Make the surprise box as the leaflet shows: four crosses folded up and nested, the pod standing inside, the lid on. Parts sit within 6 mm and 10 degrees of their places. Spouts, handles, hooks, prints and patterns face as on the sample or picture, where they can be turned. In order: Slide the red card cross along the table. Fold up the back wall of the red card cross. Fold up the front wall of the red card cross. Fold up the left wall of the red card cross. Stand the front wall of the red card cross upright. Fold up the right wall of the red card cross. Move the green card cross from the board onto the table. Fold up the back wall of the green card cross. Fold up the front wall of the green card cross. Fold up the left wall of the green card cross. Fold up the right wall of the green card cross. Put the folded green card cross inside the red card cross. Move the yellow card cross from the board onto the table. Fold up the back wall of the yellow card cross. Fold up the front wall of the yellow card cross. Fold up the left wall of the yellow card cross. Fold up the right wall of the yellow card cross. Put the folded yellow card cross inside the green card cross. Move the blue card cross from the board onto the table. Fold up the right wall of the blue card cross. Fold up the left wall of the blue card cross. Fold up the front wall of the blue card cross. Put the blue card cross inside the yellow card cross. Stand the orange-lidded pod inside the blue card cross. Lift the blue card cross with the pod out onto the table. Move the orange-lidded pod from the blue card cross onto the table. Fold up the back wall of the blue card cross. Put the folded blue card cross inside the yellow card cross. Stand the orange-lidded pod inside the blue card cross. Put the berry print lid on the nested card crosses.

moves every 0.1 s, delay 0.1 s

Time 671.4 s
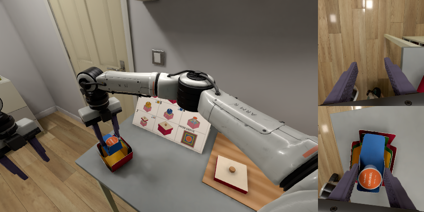C534 R451605343500600500574500568053e523538323 L393610315500600500538500592059e389542240

hold
hold
B500500499
B498500491
B495500477
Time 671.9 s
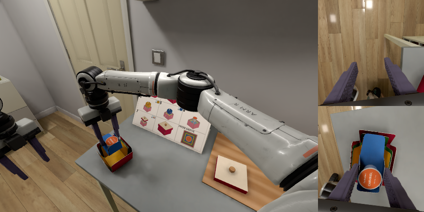C534 R451605343500600500574500568053e523538323 L393610315500600500538500592059e389542240

B492500462
R502500501 L502499501 B490501449
B488501439
R501500500 L501500501 B487501433
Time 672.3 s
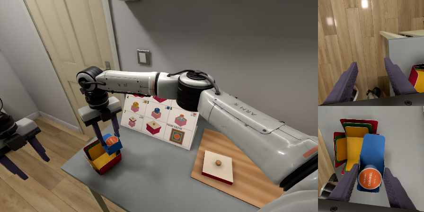C534 R451605343500600500574500567053e527538322 L394610316500600500538500592059e390542243

B487501432
B487501435
B488500442
B491500453
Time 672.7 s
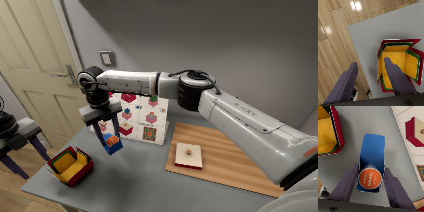C534 R451605343500600500574500567053e527538322 L394610316500600500538500592059e390542242

L499500499 B494500466
B497500482
R498500499
L499500499
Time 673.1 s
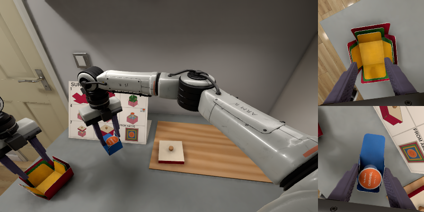C534 R451605343500600500574500568053e524538323 L394610315499600500538500592059e389542240

hold
L500500500
hold
hold
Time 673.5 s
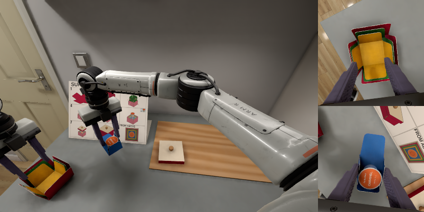C534 R451605343500600500574500568053e524538323 L393610315500600500538500592059e389542240

hold
R501501498500505501500
R502501495501511503500
R503502490501520505500
